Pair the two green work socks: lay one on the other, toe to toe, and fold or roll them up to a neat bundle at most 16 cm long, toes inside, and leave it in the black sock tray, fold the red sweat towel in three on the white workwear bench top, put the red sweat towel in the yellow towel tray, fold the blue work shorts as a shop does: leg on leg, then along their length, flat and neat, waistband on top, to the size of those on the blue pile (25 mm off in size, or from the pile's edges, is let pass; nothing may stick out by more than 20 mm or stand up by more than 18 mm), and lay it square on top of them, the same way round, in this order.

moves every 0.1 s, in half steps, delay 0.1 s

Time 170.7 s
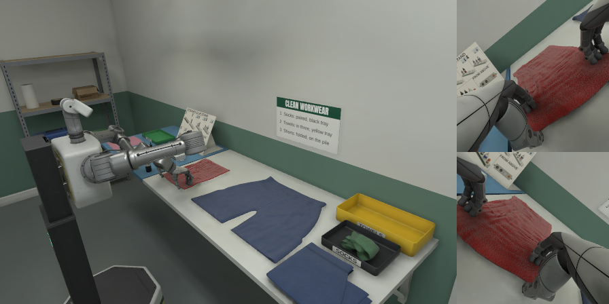C522 R420704641504600503576495565044t513520635i525579635m506580636r489580631e452613568 L388705680504600504420506441044t514480634i525420635m507419635r489421631e300647723

R504506502t501511498i499495499m500499499r500495500 L504504502502500498500t501486498m500504500r500502500
R504504502t501516497i499492498m500497499r500495500 L502504502t501487497i500508498m500505499r500504500
R502504500502502498500t501514498 L502502500502500498500t500490498i500507499m500505500r500505500
R502502500502500496500t501513497i500493499m500496500r500498500 L502502500t500493498i500507499m500505499r500505500
R502502500502500496500t500509498i500494499m500496500r500497500 L500504500502500498500t499495499m500504500r500504500
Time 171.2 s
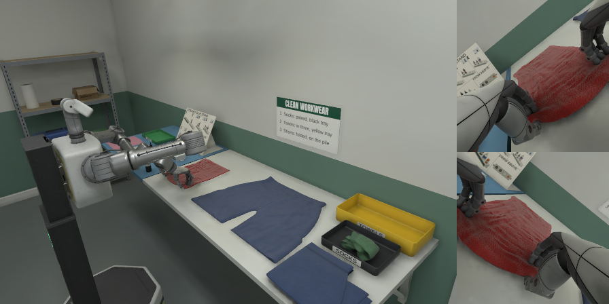C522 R421705642505600505576493565023t516535632i524571634m506576634r489573631e452614568 L389705681506600505420507441016t517460631i524431634m506426634r489427631e300648723

R502502500502500498500t500507498i500494499m500496500r500497500 L500504500t499496499i500505499m500504499r500503500
R502504500502500498500t499505499i500495500m500496500r500496500 L502506500502500498500t499496499m500503500r500503500
R502504500502500498500t499504499m500497500r500497500 Lt499496499i500504499m500503500r500503500
R502504500502500498500t499505499i500496499m500497500r500497500 L500504500502500498500t499496499i499504500m500503500
R502506500502500498500t499506499i499496499m500497500r500497500 L502506500502500496500t499496499r500502500
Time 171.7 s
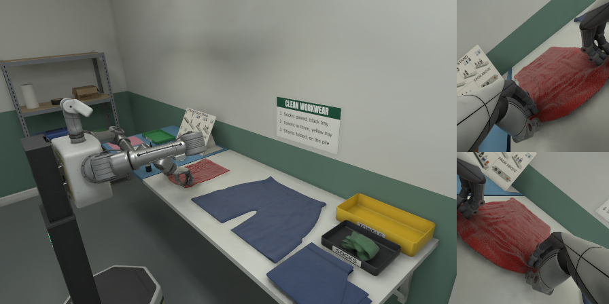C522 R421705643507600506575490565010t517542631i524565634m506570634r489569631e452614569 L390705682507600507420510441009t518457631i524434633m506431633r489432631e300649723

R502506500502500496500t499506499i499496499m500497500 L502506500t499495499i499504499m500502500
R502506500502500496500t500506498i499495499r500498500 L502506500502500498500t499494499i500504499m500502500r500502500
R502506500502500496500t500507498m500497500r500498500 L502506502502500496500t499494498i500504499
R504506500502500498500t500507498i500495499r500498500 L502506502t499494498i500505499m500502500r500502500
R504506500502500498500t500507498 L502506502502498498500t500494498m500502500
